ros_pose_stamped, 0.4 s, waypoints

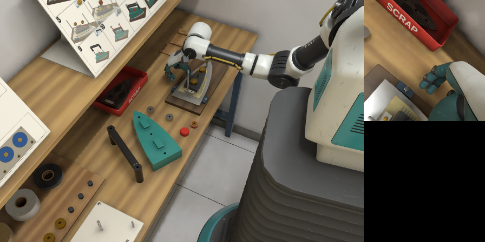R 476 -369 56, -21 2 -98, 97 -8 -21, 52, tips 20 15 124, 24 82 125, 7 82 125, -10 40 66, -22 39 60. Base. Camera 208 559 1035, 17 -59 -79, -96 -28 1
pose: {position: {x: 0.4764, y: -0.3685, z: 0.0555}, orientation: {x: -0.730, y: -0.675, z: 0.073, w: 0.079}}
gripper: {position: 0.0524}
thumb: {thumb_x: 0.0204, thumb_y: 0.0147, thumb_z: 0.1243}
index: {index_x: 0.0241, index_y: 0.0824, index_z: 0.1248}
middle: {middle_x: 0.0066, middle_y: 0.0818, middle_z: 0.1250}
ring: {ring_x: -0.0097, ring_y: 0.0402, ring_z: 0.0659}
little: {little_x: -0.0216, little_y: 0.0387, little_z: 0.0595}
base: {forward: 0.0000, left: 0.0000, turn_left: 0.000}

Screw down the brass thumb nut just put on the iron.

pose: {position: {x: 0.4404, y: -0.3772, z: 0.0550}, orientation: {x: -0.728, y: -0.677, z: 0.074, w: 0.079}}
gripper: {position: 0.0548}
thumb: {thumb_x: 0.0127, thumb_y: 0.0125, thumb_z: 0.1243}
index: {index_x: 0.0241, index_y: 0.0831, index_z: 0.1249}
middle: {middle_x: 0.0066, middle_y: 0.0820, middle_z: 0.1250}
ring: {ring_x: -0.0098, ring_y: 0.0401, ring_z: 0.0654}
little: {little_x: -0.0214, little_y: 0.0387, little_z: 0.0595}
base: {forward: 0.0001, left: -0.0002, turn_left: -0.001}
